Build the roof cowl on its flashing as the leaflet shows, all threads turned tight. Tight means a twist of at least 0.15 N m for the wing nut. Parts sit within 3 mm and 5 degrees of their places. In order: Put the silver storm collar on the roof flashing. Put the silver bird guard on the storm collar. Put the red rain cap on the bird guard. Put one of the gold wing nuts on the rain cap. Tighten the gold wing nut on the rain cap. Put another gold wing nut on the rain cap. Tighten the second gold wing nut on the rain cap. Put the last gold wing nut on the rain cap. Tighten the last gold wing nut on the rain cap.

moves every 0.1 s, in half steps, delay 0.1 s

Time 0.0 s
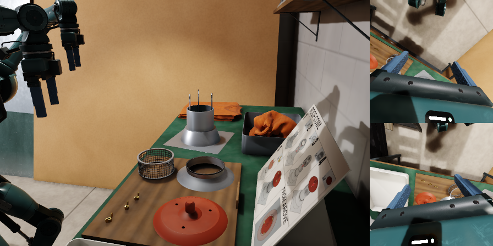C519 R411543418500600501480500598110e354493370 L394529517501600499482501598110e340488567

hold
B503500500
B512501500
B523502500
B534502499
B544502499
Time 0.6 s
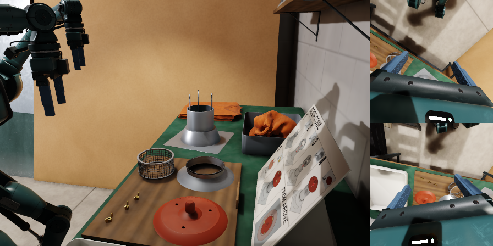C519 R417543420500600501480500598110e359493371 L400529518501600499482501598110e345488568

B552503499
B558504500
B562504499
B563504499
B563504499
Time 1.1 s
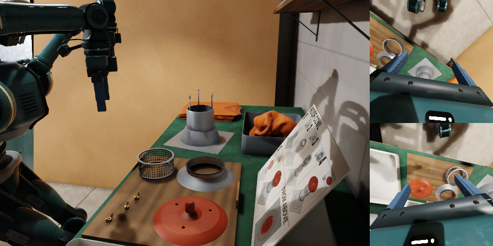C519 R448543428500600500481500598110e387493378 L431529526501600499482501598110e374488576

B561504499
B556504499
B550504500
B543503500
B533502499
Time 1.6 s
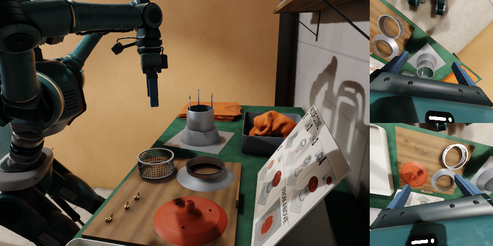C519 R476543435500600501481499598110e418493386 L459530533500600499482501598110e406488584

B522501499
B511500500
hold
hold
hold
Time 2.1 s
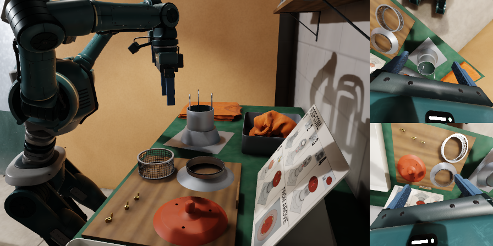C519 R486543437500600500481499598110e429493389 L470529535500600499482501598110e417488586

hold
hold
R500500498
R500498494502504500500
R503496486504508498500
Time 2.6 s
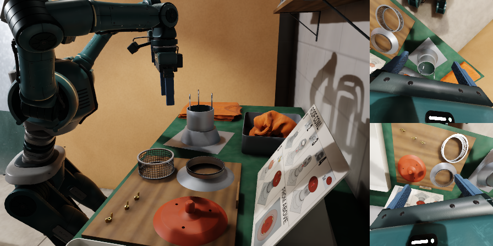C519 R486543437500600501481499598110e429493388 L469529535501600499482501598110e417488586

R505496476504514498500e487504487
R506496466506520498500e481504485
R506494456510524499500e475510477
R507496448512528499500e472516470
R507498440514532499500e470522468
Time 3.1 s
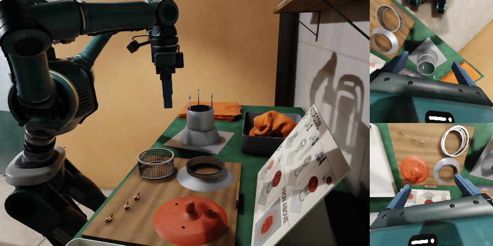C519 R488542428502600508499492600110e424495384 L470529535501600499482501598110e417488586

R505500436518536499500e466526466
R504506432520538499500e464532464
R502512430522540501500e464538462
R502520430526542503500e466546462
R502530432528542505500e470552464
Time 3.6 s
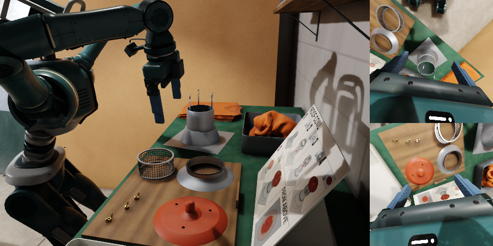C519 R489543409508596526535473590110e415503374 L470529535501600499482501598110e417488586

R501540438530542508500e474558467
R503548446532540510500
R506556458533538514500
R510564470533534516500e497570478
R513570485533532518500e503572482
